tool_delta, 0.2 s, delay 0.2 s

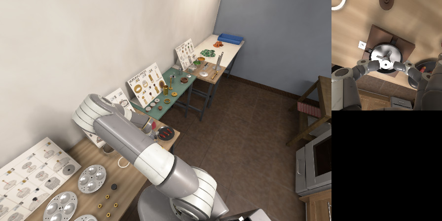R -120 916 484, 1 100 0, 22 0 97, 30, tips 0 -28 158, 30 124 157, 0 25 160, -30 120 161. Base. Camera 975, 0 74 67, 100 0 0

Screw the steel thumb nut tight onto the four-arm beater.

R500500501500500485501t500500500i500500500m500501500r500502498 B500500500
